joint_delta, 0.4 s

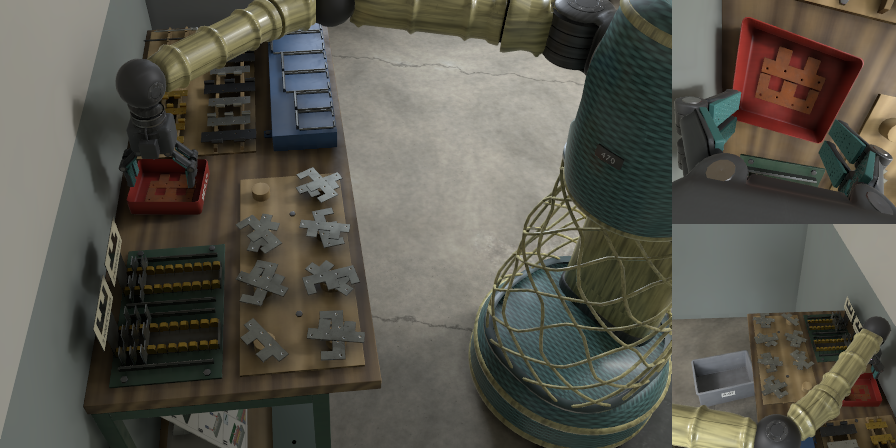R joints 92 54 93 67 89 93 140, 887 -546 77, 3 0 -100, -80 60 -2, 106. Torso joints 565. Camera 1198 470 1038, -40 -54 -74, -80 60 -1

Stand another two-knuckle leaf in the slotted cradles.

R534529532606502531340500
